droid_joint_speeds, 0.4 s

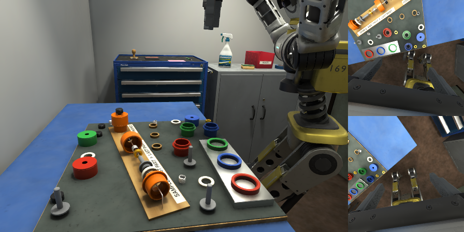R joints 145 23 -113 86 -42 97 -125, 392 -97 1194, 0 0 -100, 0 -100 0, 110. L joints -11 136 44 104 142 -99 42, 325 240 1198, 0 0 -100, 0 -100 0, 110. Torso joints 373. Base. Camera 218 941 1170, 28 -89 -35, -95 -30 3

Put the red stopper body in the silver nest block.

[0.00, 0.00, 0.00, 0.00, 0.00, 0.00, 0.00, 0.00, 0.06, -0.05, -0.07, 0.00, -0.03, -0.01, 0.01, 0.00, -0.001, 0.000, 0.000, 0.000]
